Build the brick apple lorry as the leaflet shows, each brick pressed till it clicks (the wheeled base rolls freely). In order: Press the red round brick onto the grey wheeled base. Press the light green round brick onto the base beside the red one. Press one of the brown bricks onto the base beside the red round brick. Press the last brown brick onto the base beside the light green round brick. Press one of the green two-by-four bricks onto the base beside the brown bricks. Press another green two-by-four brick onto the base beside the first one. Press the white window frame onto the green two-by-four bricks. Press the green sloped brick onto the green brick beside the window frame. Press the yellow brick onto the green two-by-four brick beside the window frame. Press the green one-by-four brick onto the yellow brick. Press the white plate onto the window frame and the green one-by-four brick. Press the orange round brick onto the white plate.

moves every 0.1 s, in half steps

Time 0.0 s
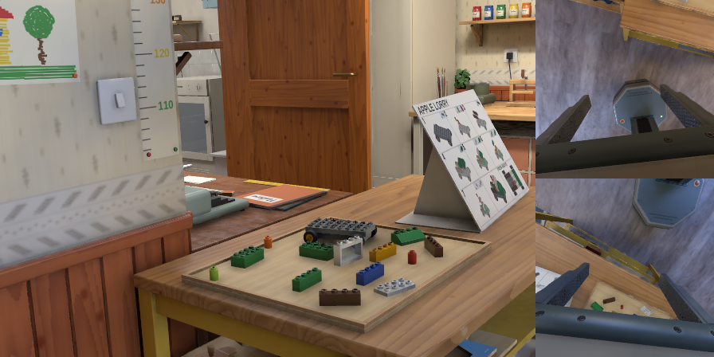C511 R641518517500600500466500406128e706465568 L586532432500600500534500594128e574484351

R502498498 L502498498
B503501501
B510505502
B519510504
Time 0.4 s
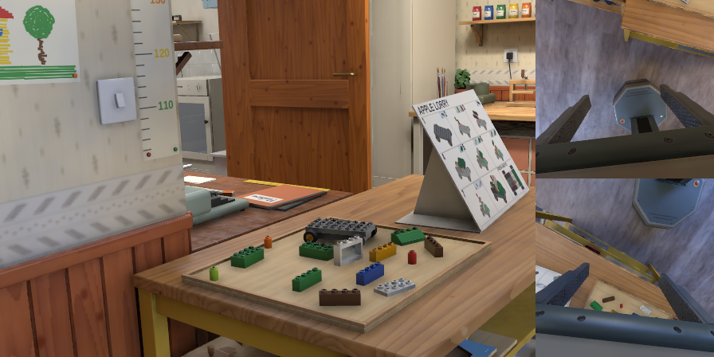C511 R639518516500600500466499406128e704465568 L585531432500600500534500594128e573484350

B529514506
B538518508
B546522510
B551525511
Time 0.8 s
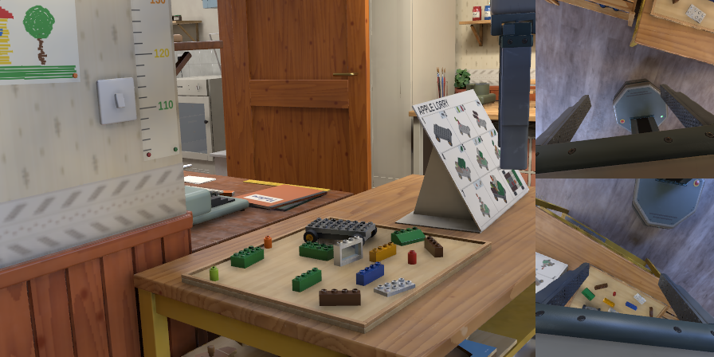C511 R616518512500600500469500405128e684465566 L565532426500600500531500595128e558484345

B555527512
B556528512
B556528512
B554526512
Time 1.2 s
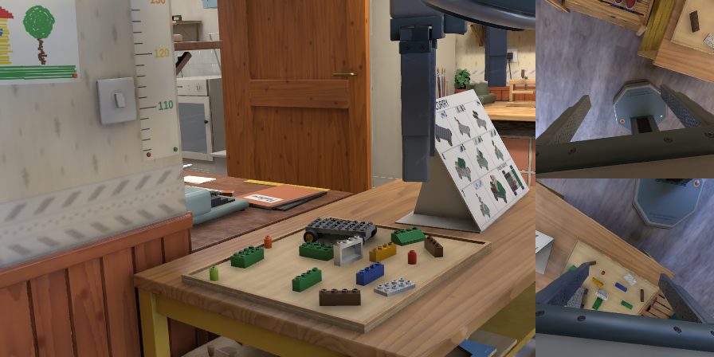C511 R590518506500600500472500404128e653465562 L541532419500600500528500596128e534484337

B551525512
B545522510
B538519508
B530514507
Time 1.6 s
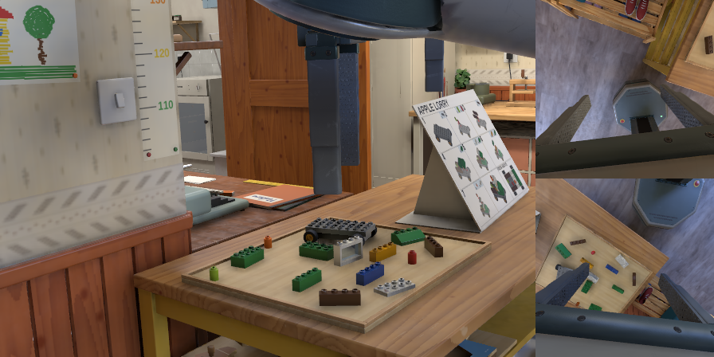C511 R564518499500600500475500403128e627465558 L517532411500600500525500597128e515484329

B521510505
B511505502
hold
hold
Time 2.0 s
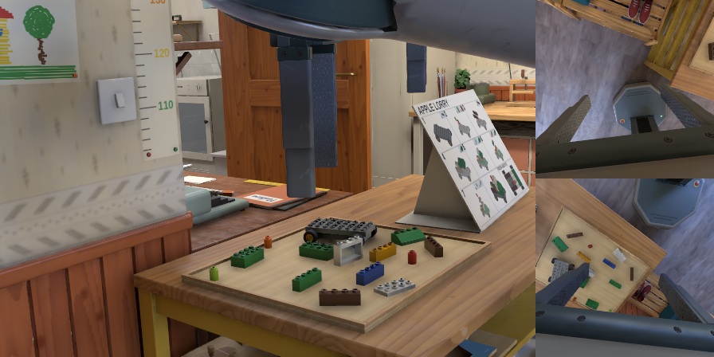C511 R559518498500600500475500403128e620465556 L513532409500600500525500597128e509484327

hold
hold
R496500496
hold
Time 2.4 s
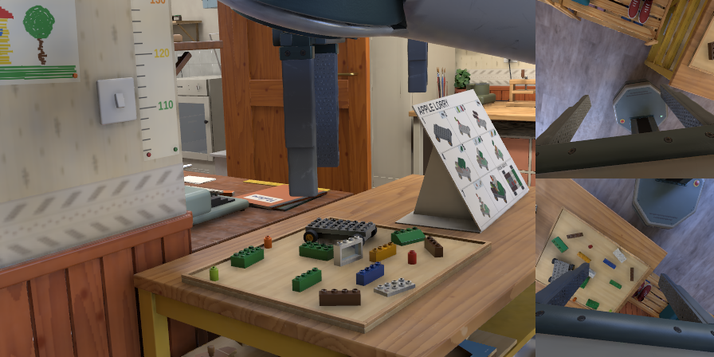C511 R559518498500600500475500403128e620465556 L513532409500600500525500597128e509484327

hold
hold
hold
hold
hold
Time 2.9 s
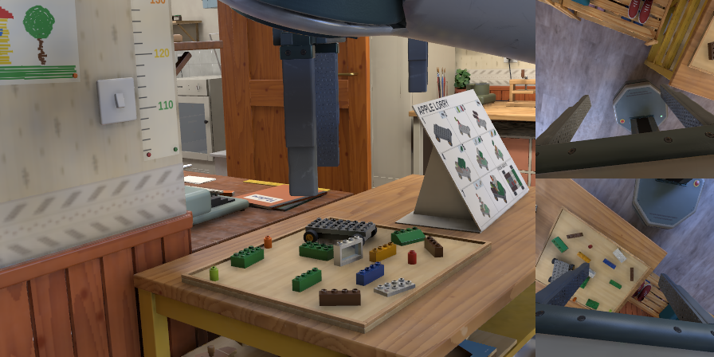C511 R559518498500600500475500403128e620465556 L514532409500600500525500597128e509484327

R505498516500502500500
R509498539500504500488
R514498571500508500500
R517498595500512500479e552544526
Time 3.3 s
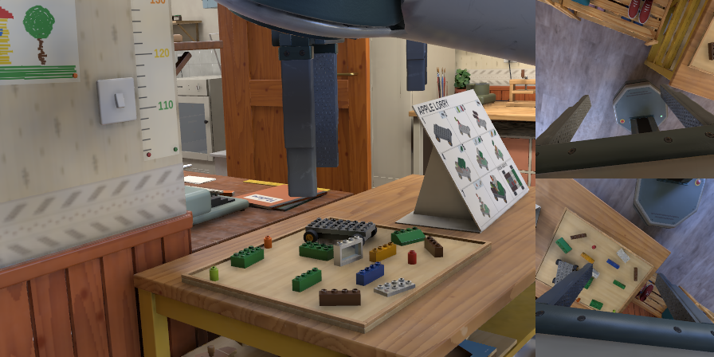C511 R560518504500600500473500404116e623468558 L513532409500600500525500597128e509484327

R521502613500514500500e560550527
R521508619502514500486e562554527
R521526615502514500500e556562526
R518550603502516500487e550564522
